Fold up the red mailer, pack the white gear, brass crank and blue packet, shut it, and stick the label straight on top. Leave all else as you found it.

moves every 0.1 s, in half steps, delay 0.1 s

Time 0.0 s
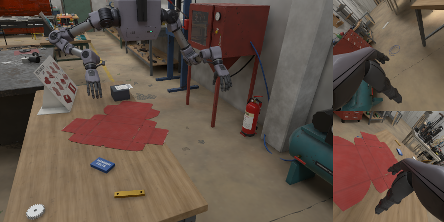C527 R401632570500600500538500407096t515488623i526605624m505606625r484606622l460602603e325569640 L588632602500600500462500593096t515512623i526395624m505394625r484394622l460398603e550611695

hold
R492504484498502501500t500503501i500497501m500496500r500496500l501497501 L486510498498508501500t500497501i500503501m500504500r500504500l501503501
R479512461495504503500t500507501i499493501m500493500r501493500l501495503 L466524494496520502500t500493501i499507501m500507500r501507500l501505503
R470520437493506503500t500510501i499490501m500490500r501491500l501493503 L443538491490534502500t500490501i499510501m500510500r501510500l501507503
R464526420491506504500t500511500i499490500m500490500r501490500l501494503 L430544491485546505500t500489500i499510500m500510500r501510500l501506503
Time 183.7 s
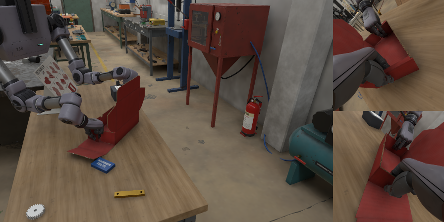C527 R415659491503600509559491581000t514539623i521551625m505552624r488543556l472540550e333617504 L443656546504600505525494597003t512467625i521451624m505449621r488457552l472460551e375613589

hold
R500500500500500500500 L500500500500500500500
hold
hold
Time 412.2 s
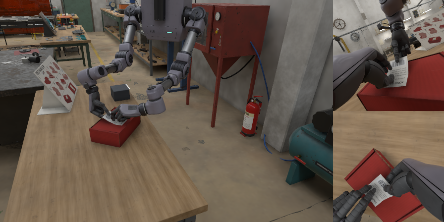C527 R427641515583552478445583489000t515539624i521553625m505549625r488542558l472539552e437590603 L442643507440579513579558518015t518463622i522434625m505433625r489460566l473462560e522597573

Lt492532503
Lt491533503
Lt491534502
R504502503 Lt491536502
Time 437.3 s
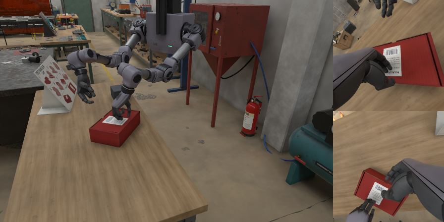C527 R406622525573546449451587510030t515524625i522570626m505570625r489540566l473538559e429593614 L450639510525597506594474521024t515473624i522433625m505433625r489460566l473463560e499604578

R477498507495498504500t500497500i500503500m500503500 L505502511
R453496513490498507500t500494500i501506500m500506500 L509504520
R431492523484498512500t500491500i501509500m500509500 L512508525
R422490528480498518500t500489500i501510500m500510500 L510508522
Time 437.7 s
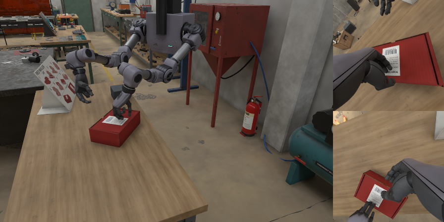C527 R399621527572546448448586505039t515520625i523574626m505574625r489540566l473538559e426595617 L451640513525597506594474521024t515473624i522433625m505433625r489460566l473463560e499607581

R418486532478496524500t500489500i501511500m500511500 L509512514
R417486535478494524500t500489500i501511500m500511500 L505514506
R420484537479494525500t500489500i501511500m500511500 L502518504
R427484537481496526500t500489500i501511500m500511500 L501516502
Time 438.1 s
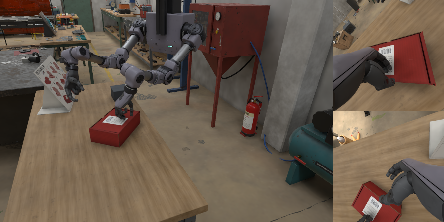C527 R382619534566549443435576491066t515506625i524588626m505588626r489540566l473538559e419601624 L453642515525597506594474521024t515473624i522434625m505433625r489460566l473463560e500610583

R437484534484496523500t500489500i501510500m500511500 L501514502
R450488530491496518500t500489499i501510499m500511500 L503510501
R470492521494498511500t500491498i501508498m500509499 L505498502i500497501
L504486503i500496502m500497501
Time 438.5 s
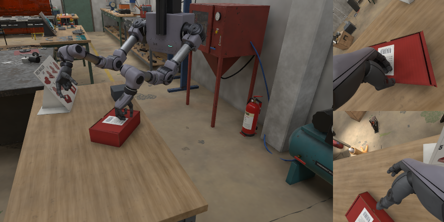C527 R370615541559554440425563482095t515492624i526602625m505602626r489540566l473538559e414604630 L452643515525597505594475521022t515473624i522436624m505435625r489460566l473463560e500610583

Rm500503500 L493484503i500496501
R501500497i500501500 L476490505i500499500m500499500
L462496509i500501499m500501500
L456498514m500501500
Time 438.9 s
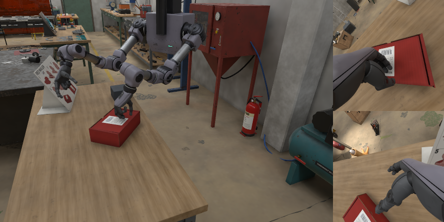C527 R369615541559554440424563482096t515488623i526606624m505607625r489540566l473538559e414604630 L450640516525597506594474522025t515473624i522432626m505433625r489460566l473463560e497607583

L462500513i500501500
L471500509
L485508505
L494514501
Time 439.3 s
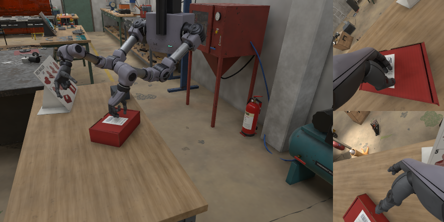C527 R369615541559554440424563482096t515488623i526606624m505607625r489540566l473538559e414604630 L443640519525597506594474521024t515473624i522434625m505434625r489460566l473463560e494605585

L500520500
L502518499
L500512500
L503508501
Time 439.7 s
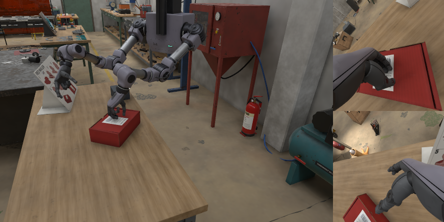C527 R369615541559554440424563482096t515488623i526606624m505607625r489540566l473538559e414604630 L442643519525597506594475521022t515473624i522436625m505435625r489460566l473463560e494605585

L505496502i500497501
L503484501i500496501m500498501
L491482504m500499500
L477490507i500499500
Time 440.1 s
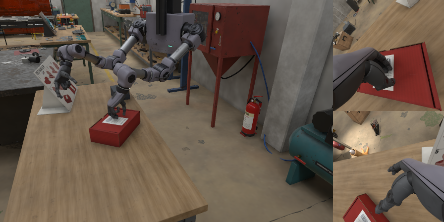C527 R370616541559554440424563482096t515488623i526606624m505607625r489540566l473538559e414604630 L442641519525597506594474522025t515473624i522433626m505434626r489460566l473463560e494605585

L465498510i500501500
L457498511
L461498512
L471500509
